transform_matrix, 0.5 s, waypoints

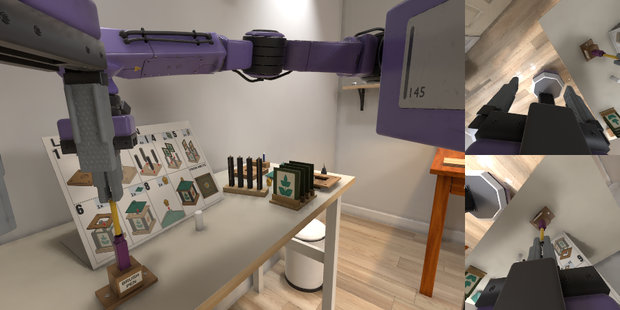R 639 -33 185, 0 0 -100, 98 20 0, 8. L 561 176 276, 0 0 -100, 0 -100 0, 94. Base. Camera 442 328 319, -1 -98 -22, -100 2 -5
right matrix: -0.199 0.980 0.000 0.639 0.980 0.199 -0.002 -0.033 -0.002 -0.001 -1.000 0.185; gripper: 0.008
left matrix: 1.000 0.000 0.001 0.561 0.000 -1.000 0.000 0.176 0.001 0.000 -1.000 0.276; gripper: 0.094
base: 0.000 0.000 0.000

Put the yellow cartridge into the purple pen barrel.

right matrix: -0.205 0.979 0.004 0.640 0.979 0.205 -0.010 -0.036 -0.011 0.002 -1.000 0.156; gripper: 0.000
